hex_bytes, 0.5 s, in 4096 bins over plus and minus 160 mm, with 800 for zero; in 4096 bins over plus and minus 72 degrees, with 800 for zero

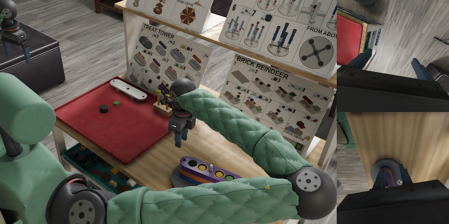R 53 860 959, 0 100 0, 49 0 87, 35. L -639 763 1385, 0 100 0, -86 0 52, 110. Camera 989, 1 61 79, 100 -1 0

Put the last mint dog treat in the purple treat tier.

D8EA758EE8008007FFAF98098057FF8008007FF000
